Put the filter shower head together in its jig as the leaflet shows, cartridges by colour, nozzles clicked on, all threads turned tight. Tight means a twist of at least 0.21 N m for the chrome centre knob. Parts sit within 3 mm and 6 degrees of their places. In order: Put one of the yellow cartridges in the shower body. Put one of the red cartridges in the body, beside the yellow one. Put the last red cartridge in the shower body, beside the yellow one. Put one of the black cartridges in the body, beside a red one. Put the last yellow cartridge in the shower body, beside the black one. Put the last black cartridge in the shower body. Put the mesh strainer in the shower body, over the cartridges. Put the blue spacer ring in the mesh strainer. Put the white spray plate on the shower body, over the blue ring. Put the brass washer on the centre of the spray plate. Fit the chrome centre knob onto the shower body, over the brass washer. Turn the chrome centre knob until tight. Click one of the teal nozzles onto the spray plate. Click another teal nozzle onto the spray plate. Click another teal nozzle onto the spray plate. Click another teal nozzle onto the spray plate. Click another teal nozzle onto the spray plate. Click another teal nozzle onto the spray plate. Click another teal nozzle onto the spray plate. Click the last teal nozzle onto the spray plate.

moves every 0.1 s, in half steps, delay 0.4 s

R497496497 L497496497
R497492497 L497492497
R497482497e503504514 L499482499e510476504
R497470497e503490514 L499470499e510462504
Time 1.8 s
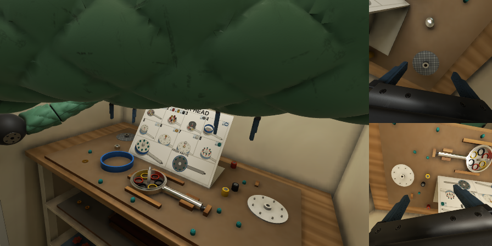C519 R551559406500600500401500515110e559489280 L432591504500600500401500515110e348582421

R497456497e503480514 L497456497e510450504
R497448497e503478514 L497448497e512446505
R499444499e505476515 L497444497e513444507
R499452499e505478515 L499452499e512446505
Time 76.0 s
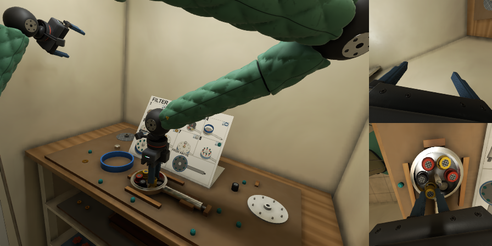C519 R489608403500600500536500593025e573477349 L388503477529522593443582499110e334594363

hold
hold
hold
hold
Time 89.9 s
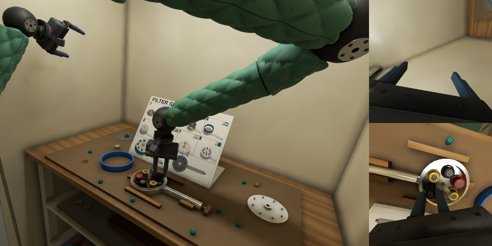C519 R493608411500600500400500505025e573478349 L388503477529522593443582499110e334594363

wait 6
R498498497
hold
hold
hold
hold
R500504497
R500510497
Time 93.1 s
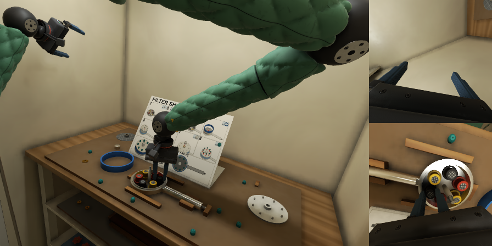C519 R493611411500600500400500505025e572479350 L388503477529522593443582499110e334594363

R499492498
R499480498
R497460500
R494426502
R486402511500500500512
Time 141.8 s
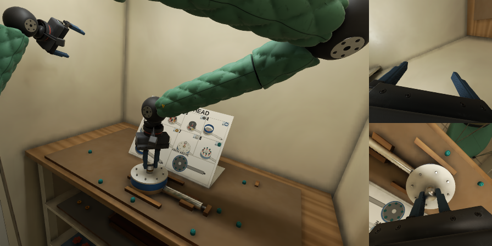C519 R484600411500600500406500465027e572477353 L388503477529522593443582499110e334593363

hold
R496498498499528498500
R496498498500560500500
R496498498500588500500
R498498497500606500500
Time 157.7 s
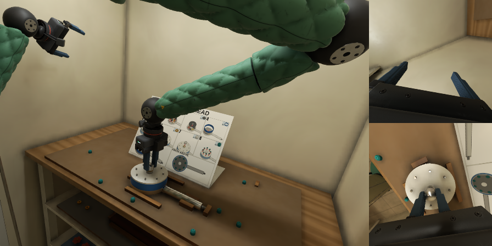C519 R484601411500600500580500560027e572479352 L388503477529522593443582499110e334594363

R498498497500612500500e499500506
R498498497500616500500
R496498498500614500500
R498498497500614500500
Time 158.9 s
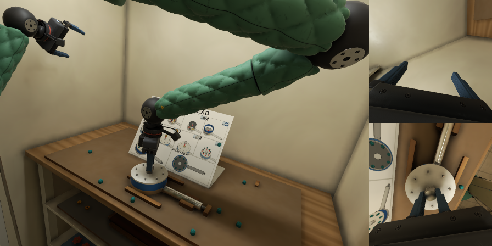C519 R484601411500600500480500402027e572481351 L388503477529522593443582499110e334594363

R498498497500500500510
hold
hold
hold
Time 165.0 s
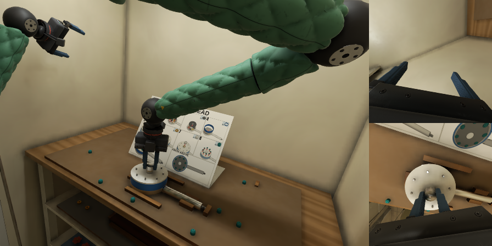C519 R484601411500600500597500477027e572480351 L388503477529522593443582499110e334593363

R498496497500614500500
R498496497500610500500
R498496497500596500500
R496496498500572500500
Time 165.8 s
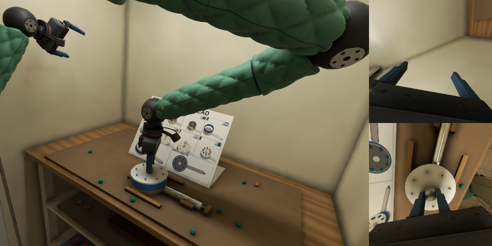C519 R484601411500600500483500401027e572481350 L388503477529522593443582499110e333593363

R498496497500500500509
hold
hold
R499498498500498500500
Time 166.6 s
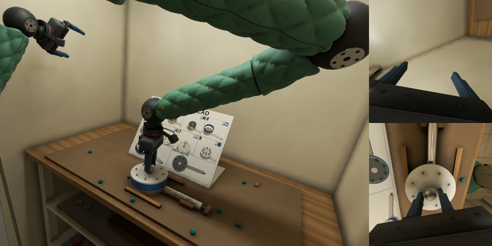C519 R484601411500600500475500403036e572481350 L388503477529522593443582499110e333593363

R499498498500388500500
R499496498500384500500
R499496498500382500500
R498496497500384500500
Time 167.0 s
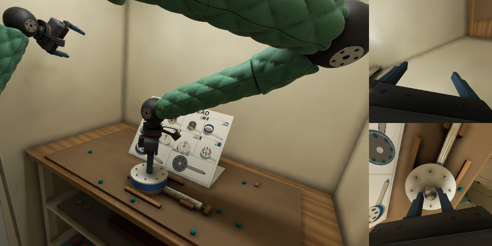C519 R484601411500600500527500404036e572480351 L388503477529522593443582499110e334594363

R498498497500386500500e497498510
R499498498500384500500
R497496500500382500500
R498496497500382500500
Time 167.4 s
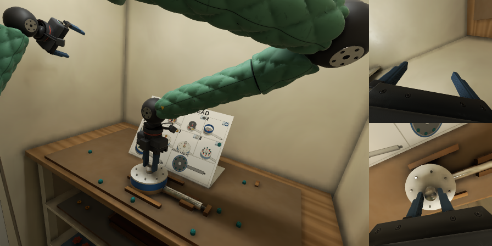C519 R484601411500600500590500456036e572480351 L388503477529522593443582499110e334594363

R498498497500384500500
R499498498500386500500e500496507
R499496498500386500500
R499496498500382500500
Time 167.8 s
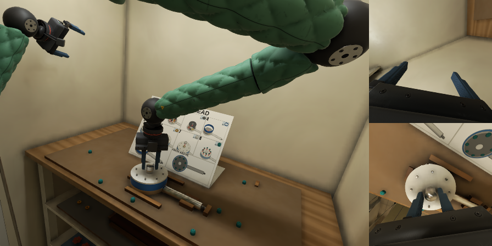C519 R484601412500600500587500549036e572480352 L388503477529522593443582499110e334593363

R498498497500384500500
R498498497500386500500e499496508
R498496497500386500500
R499496498500386500500
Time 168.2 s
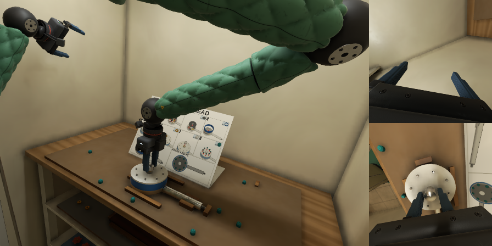C519 R484601412500600500532500595036e572479353 L388503477529522593443582499110e334594363

R498498497500386500500
R498498497500386500500e499496508
R498498497500402500500
R497496500500426500500
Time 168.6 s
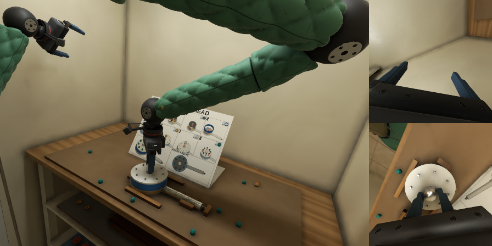C519 R484601412500600500451500587036e572479353 L388503477529522593443582499110e334593363

R499496498500456500500
R499496498500478500464
R499498498500492500500
hold
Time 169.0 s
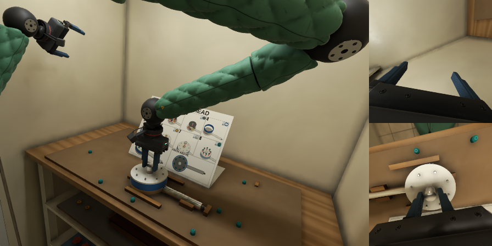C519 R484601411500600500406500535036e572478354 L388503477529522593443582499110e334594363

R498496497500500500500
R498496497500502500500
R498498497500522500500
R498498497500552500500
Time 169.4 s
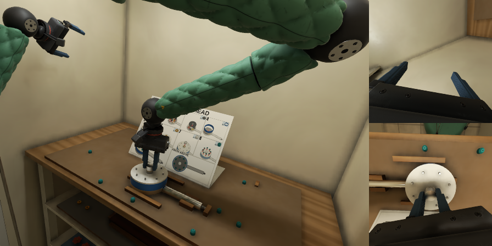C519 R484601412500600500403500525027e572478354 L388503477529522593443582499110e334593363

R498498497500580500500
R498498497500600500500
R498498497500608500500e498500507
R496498498500614500500
R496498498500612500500
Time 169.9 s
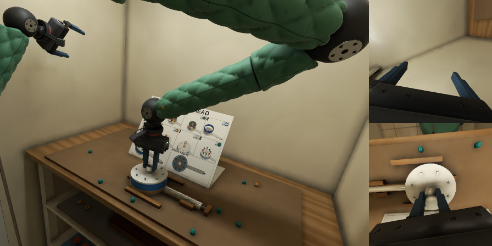C519 R484601411500600500413500549027e572478353 L388503477529522593443582499110e334594363

R496498498500612500500
R496498498500610500500
R496498498500610500500
R496498498500610500500
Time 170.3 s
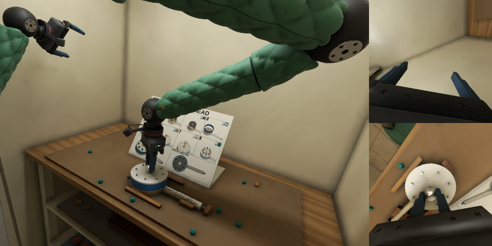C519 R484601411500600500473500596027e572479353 L388503477529522593443582499110e334593363

R497498500500614500500e499500506
R497498500500604500500
R497498500500584500500
R497498500500562500500
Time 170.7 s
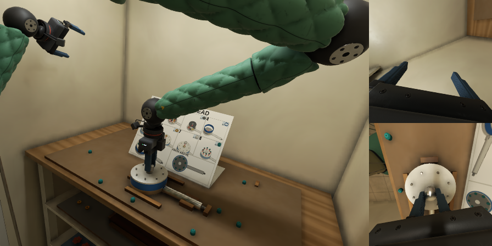C519 R484601411500600500551500586027e572480352 L388503477529522593443582499110e334593363

R497496500500550500500
R497496500500544500500
R497498500500542500500
R499498498500540500500
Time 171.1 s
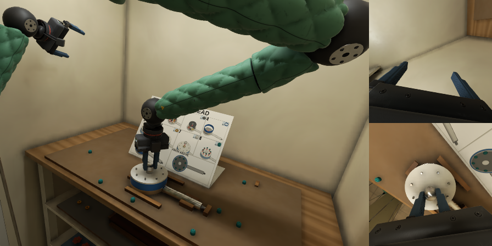C519 R484601411500600500595500530027e572480352 L388503477529522593443582499110e334593363

R498498497500540500500
R499498498500540500500
R499496498500540500500
R499498498500540500500
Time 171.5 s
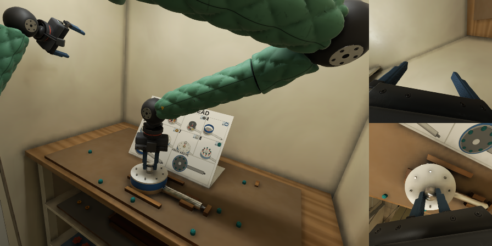C519 R484601411500600500600500499027e572480352 L388503477529522593443582499110e334593363

R498498497500542500500
R498498497500542500500
R498498497500540500500
R498498497500540500500e497498510
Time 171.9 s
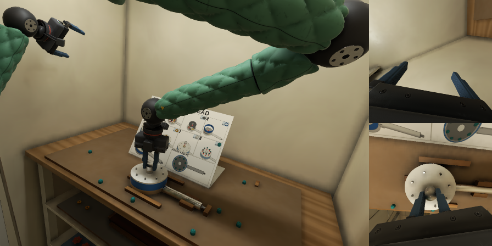C519 R484601412500600500596500473027e572480351 L388503477529522593443582499110e334593363

R498498497500540500500
R499496498500534500500
R499496498500520500500
hold
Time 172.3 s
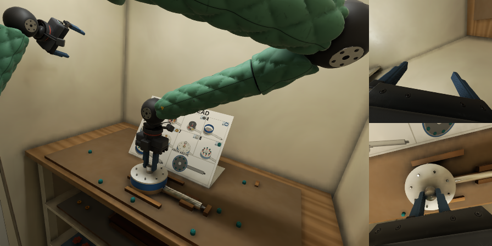C519 R484601412500600500584500446027e572480351 L388503477529522593443582499110e334593363

hold
R498496497500526500500
R498496497500550500500
R498498497500560500500
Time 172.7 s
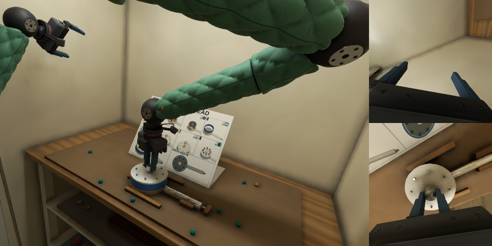C519 R484601412500600500572500431027e572480352 L388503477529522593443582499110e334593363

R498498497500558500500
R499498498500560500500
R499498498500562500500
R499498498500562500500
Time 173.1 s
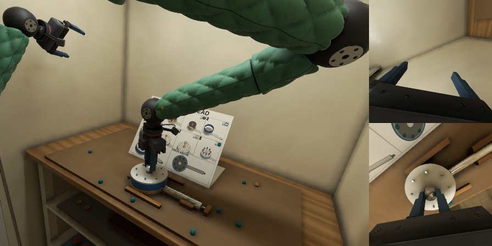C519 R484601412500600500555500416027e572480351 L388503477529522593443582499110e334593363

R499498498500558500500
R498498497500536500500
hold
R498496497500504500500
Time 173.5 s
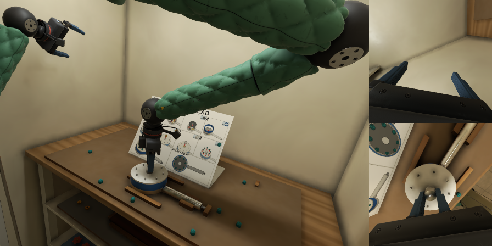C519 R484601412500600500514500401027e572481351 L388503477529522593443582499110e334593363

hold
R498496497500502500511
hold
hold
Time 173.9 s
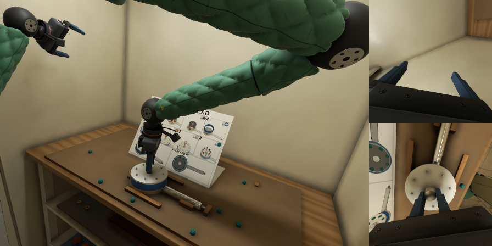C519 R484601412500600500493500400027e572481351 L388503477529522593443582499110e334593363

hold
R497494500
R497482500
R496464495500498500491
R492444476500494500500
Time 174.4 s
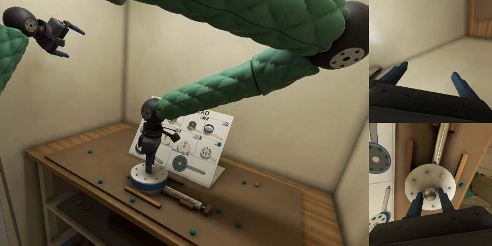C519 R484601411500600500493500400038e572481350 L388503477529522593443582499110e334593363

R485436458500484500500
R483462448502460499500
R481500446499438498500
R478534439499428498500
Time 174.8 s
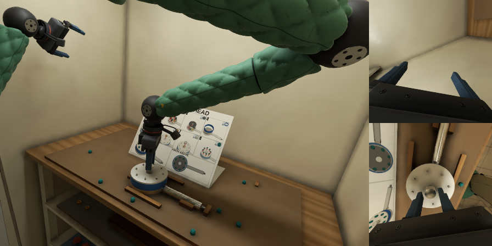C519 R483597411500600500494500400038e573478347 L388503477529522593443582499110e334593363

R475552431500426500500
R477554434500430500500e495520516
R481546446500440500500
R485546461500464500500
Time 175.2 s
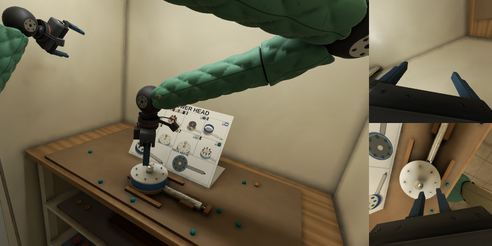C519 R480592401500600500526500404029e574477344 L387503476529522593443582499110e334593363

R490552470500486500500
R494542482
R497526492
R499510498
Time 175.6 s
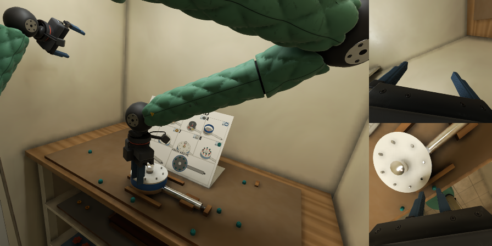C519 R476605388500600500568500427029e573482347 L388503477529522593443582499110e334593363

hold
hold
R498504497
R497512500
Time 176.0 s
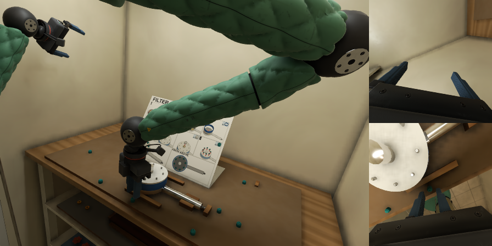C519 R475611386500600500570500428029e572485350 L388503477529522593443582499110e334593363

R498518501
R498518501
R499516498
R498510497
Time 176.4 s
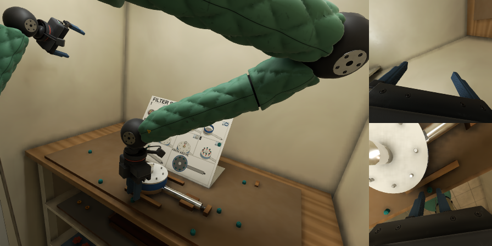C519 R475613386500600500569500428029e571486350 L388503477529522593443582499110e334593363

R498504497
hold
hold
R499498498500500500471
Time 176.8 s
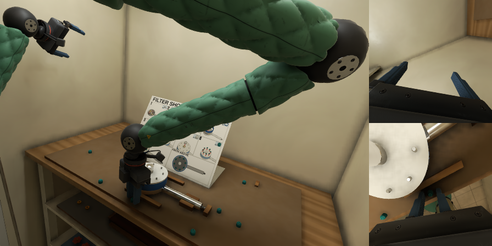C519 R475617386500600500569500428029e571488352 L388503477529522593443582499110e334593363

hold
hold
hold
hold
hold
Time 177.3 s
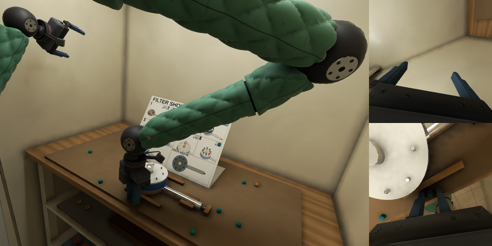C519 R475617386500600500569500428016e571489352 L388503477529522593443582499110e334593363

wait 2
R498484497
R497466500
R502440506
R508420514
R517422532
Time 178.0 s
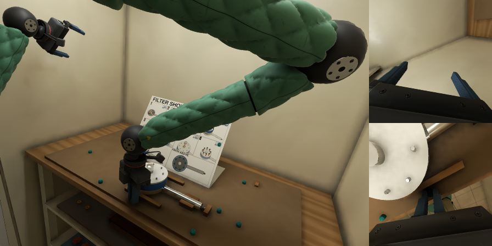C519 R475616386500600500569500428014e571488352 L388503477529522593443582499110e334593363

R524440547
R526470550
R523498543
R511512524
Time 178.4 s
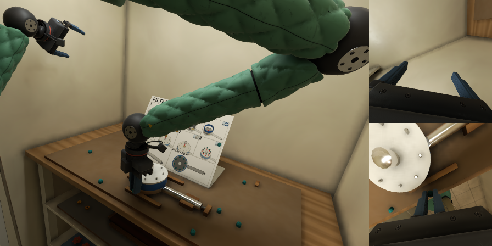C519 R476604389500600500569500428014e573480345 L388503477529522593443582499110e334593363

R505514509
R500508497
hold
hold
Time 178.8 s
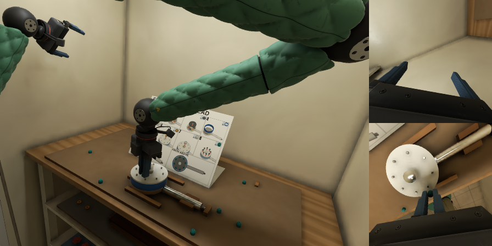C519 R482600398500600500569500428014e573478345 L388503477529522593443582499110e334593363

hold
hold
hold
hold
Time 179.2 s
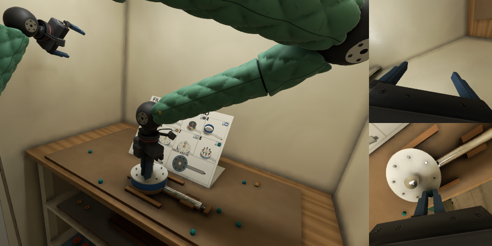C519 R482601399500600500569500428014e573479345 L388503477529522593443582499110e334593363

hold
hold
R497500500
R496502501
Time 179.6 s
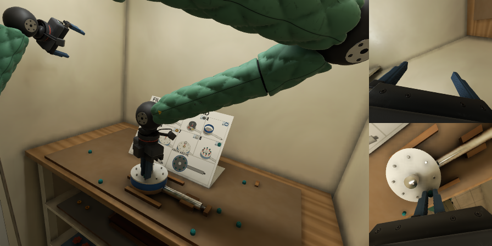C519 R482601399500600500569500428014e573479345 L388503477529522593443582499110e334593363

R496504501
R497506500
R499506498
R498506497
hold
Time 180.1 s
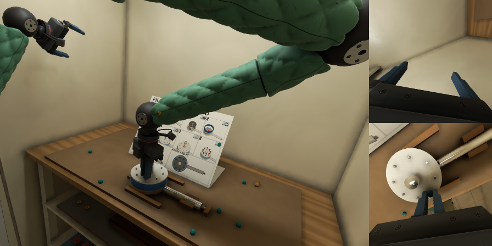C519 R482602399500600500569500428014e573479346 L388503477529522593443582499110e334593363

hold
hold
R499506498
R499510498
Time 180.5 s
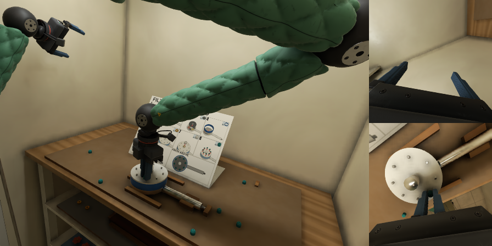C519 R482603399500600500569500428014e573480346 L388503477529522593443582499110e334593363

R499514498e497504515
R499518498
R499520498
R499520498
R499526498
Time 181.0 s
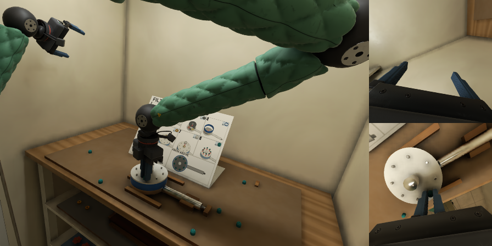C519 R482604399500600500569500428014e573480347 L388503477529522593443582499110e334593363

R499530498
R499532498
R499498498
hold
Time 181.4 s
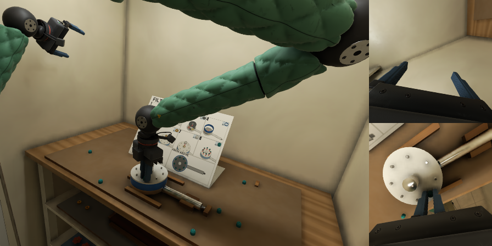C519 R482605399500600500569500428014e573480348 L388503477529522593443582499110e334593363

hold
hold
hold
hold
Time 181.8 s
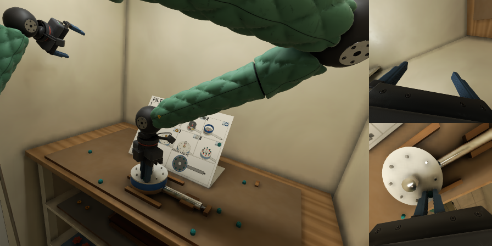C519 R482605399500600500569500428014e573480348 L388504477529522593442582499110e334594363

R497496500500500500500
R497494500
hold
R499492498
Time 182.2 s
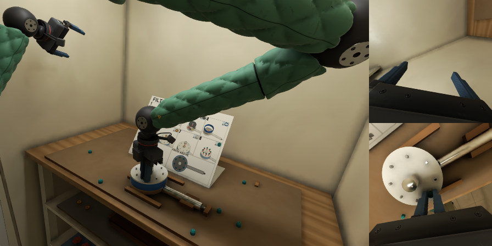C519 R482605399500600500569500428014e573480348 L388503477529522593443582499110e334594363

hold
hold
R498496497
hold
hold
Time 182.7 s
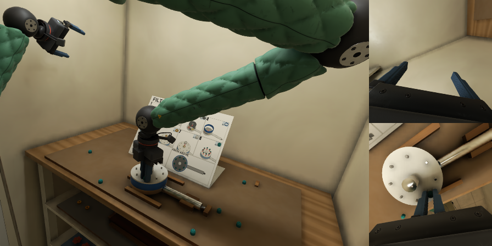C519 R482605399500600500569500428014e573480347 L388503477529522593443582499110e334594363

hold
R499496498500500500510
hold
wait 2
R498496497
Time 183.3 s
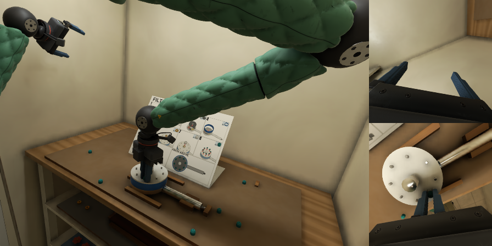C519 R482605399500600500569500428014e573480348 L388503477529522593443582499110e334594363

R496486498
R490472500500500500506 L498498497
R460472503500496500500
R422482507500488500500
R393502514500484500500
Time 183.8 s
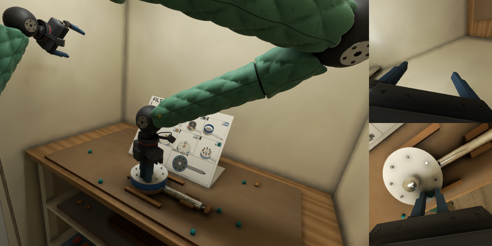C519 R482604399500600500569500428024e573480347 L388503477529522593443582499110e334594363

R381520516500482500500e455578618
R381528513500482500500e447578619
R391526513502484499500e443574607
R412524507500488500500e448562583
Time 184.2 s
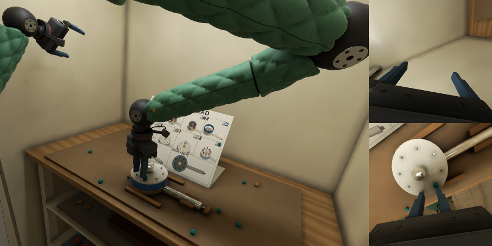C519 R471600401500600500573500432030e570487358 L388503477528522593443582499110e334594363

R437526503500490500500e458546560
R460524501
R482520499
R494512499
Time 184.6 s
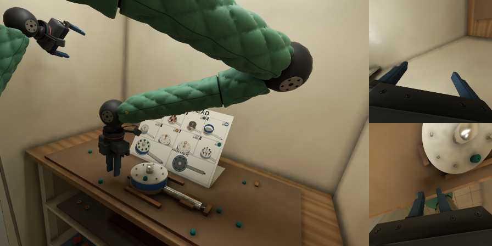C519 R448606404500600500581500441030e558502380 L388503477529522593443582499110e334594363

hold
hold
hold
R498504501
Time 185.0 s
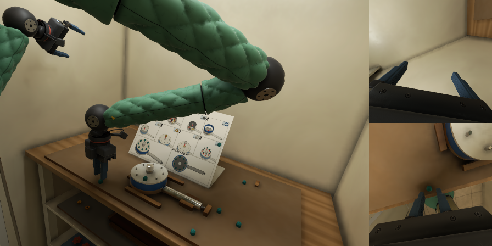C519 R441612405500600500583500444030e554508385 L388503477529522593443582499110e334594363

R497512502
R497518502
R498518501
R499516498
